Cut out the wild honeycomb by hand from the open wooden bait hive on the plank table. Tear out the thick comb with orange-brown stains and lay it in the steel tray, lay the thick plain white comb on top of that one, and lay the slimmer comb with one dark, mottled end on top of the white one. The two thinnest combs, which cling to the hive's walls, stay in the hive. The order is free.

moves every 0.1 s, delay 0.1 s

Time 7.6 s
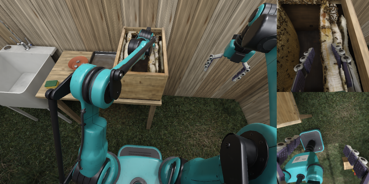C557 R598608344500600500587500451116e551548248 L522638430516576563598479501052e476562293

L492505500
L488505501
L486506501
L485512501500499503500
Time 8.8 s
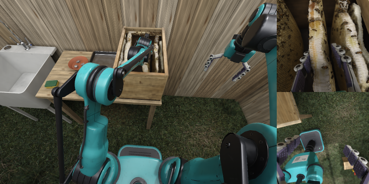C557 R598608344500600500587500451116e551548248 L517649431510577564599486501051e477564296

hold
hold
hold
L499498499
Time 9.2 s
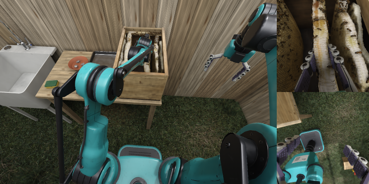C557 R598608344500600500587500451116e551548248 L517649431510577563599486501028e477564296

hold
L499498499500500500493
L499498499500500500504
hold
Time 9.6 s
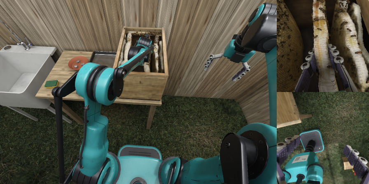C557 R598608344500600500587500451116e551548248 L517649431510577563599486501028e477564296

hold
hold
hold
hold
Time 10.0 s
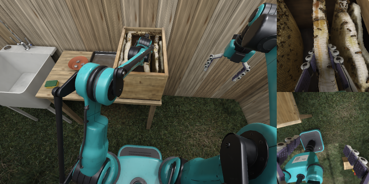C557 R598608344500600500587500451116e551548248 L517649431510577563599486501028e477564296

L498494499500500501500
L497489499501500503500
L494479500501500506500
L492467499501500508500
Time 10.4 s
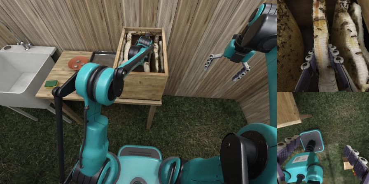C557 R598608343500600499587500451116e551547247 L516647430507577563600490501028e477564295

L489455498501500508500
L486443497502500507500
L483435498
L481430498502501502500
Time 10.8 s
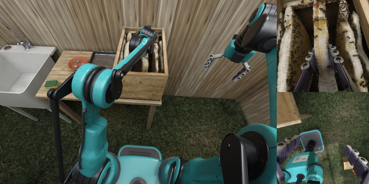C557 R598608343500600499587500451116e550547247 L513631431500577563600500501028e475561291

L480429498
L480428497
L481427496
L482427495
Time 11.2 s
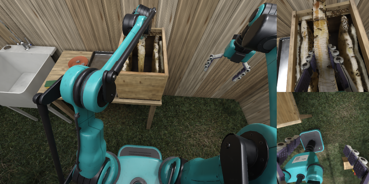C557 R598608343500600499587500451116e551547247 L506608431500578563600500500028e472558288

L481428493
L480430492
L473434491
L466439491
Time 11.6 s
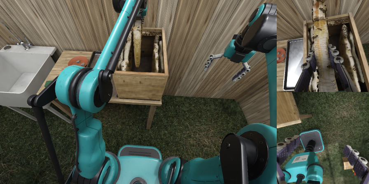C557 R598608343500600499587500451116e551547247 L500585429500578563600500500028e470558288

L460447491
L459455491
L466466493
L476476494
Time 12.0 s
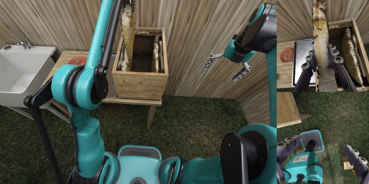C557 R598608343500600499587500451116e551547247 L487570427500577563600500500028e468559290

L487485496
hold
hold
hold
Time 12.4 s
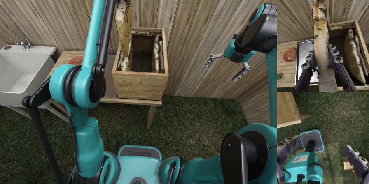C557 R598608343500600499587500451116e551547247 L484568427500577564600500500028e467559290

hold
hold
hold
L500495496
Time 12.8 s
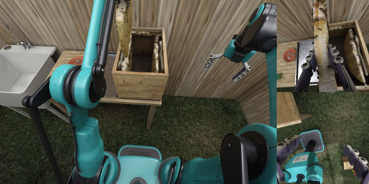C557 R598608343500600499587500451116e551547247 L484568427500577564600500500028e467559290

hold
hold
hold
L491494496
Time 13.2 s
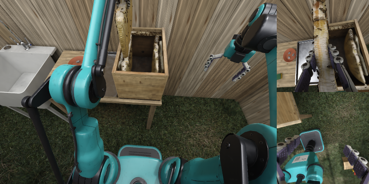C557 R598608343500600499587500451116e551547247 L484568426500577564600500500028e467559290

L481494497
L463494497
L448494497501499500500
L438496497
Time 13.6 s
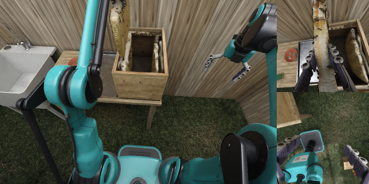C557 R598608343499600499587500451116e551547247 L474568426500577564600500500028e463558288

L436500497501499499500
L441511499500498497500
L449523502500498495500
L459537504499499493500
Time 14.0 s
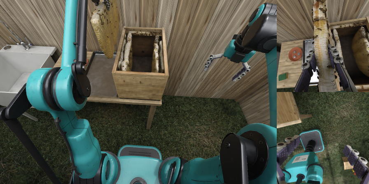C557 R598608344500600499587500451116e551547247 L454572427503576564600496500028e457556286

L468547504499499492500
L477555503499499493500
L484558502499499494500
L489560501499500494500
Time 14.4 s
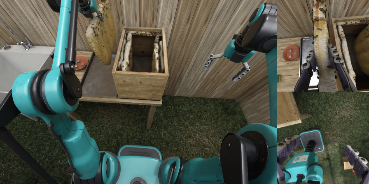C557 R598608343500600499587500451116e551547247 L444592430509576565599488501028e454555283

L490561501499500494500
L491562501499500495500
L491562501499499495500
L491561500498500495500
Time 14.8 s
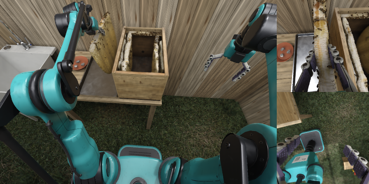C557 R598608343500600499587500451116e551547247 L441616432513575565598482501028e452556285

L492560500498500494500
L492556499498500494500
L492550499499500494500
L493543498499500494500
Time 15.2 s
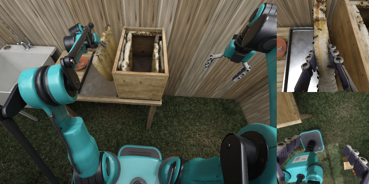C557 R598608343500600499587500451116e551547247 L438638433518575564597476501028e449560292

L493536497499500493500
L491529497499499492500
L488523498499500491507
L481518499499500489500
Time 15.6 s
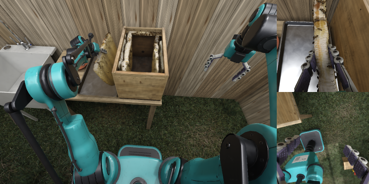C557 R598608343500600500587500451116e551547247 L435651433524574563595468501028e445565298

L474518500499500485510
L467518500499500482500
L465523501498500480500
L465525503498500480500
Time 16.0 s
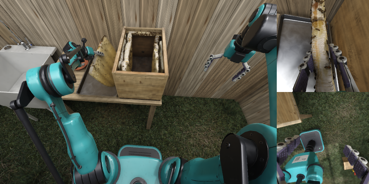C557 R598608344500600500587500451116e551548248 L425658434538569562587451502038e436573305

L467526503499501481518
L472528503500501485500
L475529503501502490540
L482530504502503495538
